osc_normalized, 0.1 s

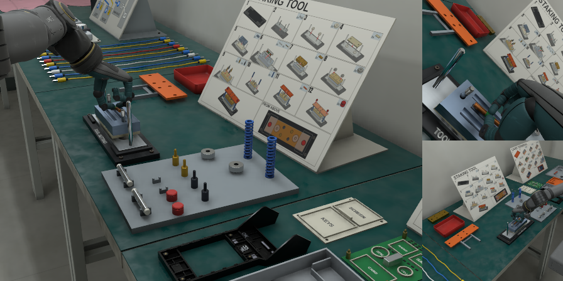R 435 55 62, 0 -1 -100, 100 0 0, 0, tips 15 30 90, 16 44 92, 6 38 54. Base. Camera 176 -867 434, 41 81 -42, 89 -45 1

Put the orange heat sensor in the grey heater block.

[0.001, 0.000, -0.014, 0.000, 0.000, 0.000, 0.99, 0.000, 0.000, 0.000, 0.000, 0.000, 0.000, 0.000, 0.000, 0.000, 0.000, 0.000, 0.000]
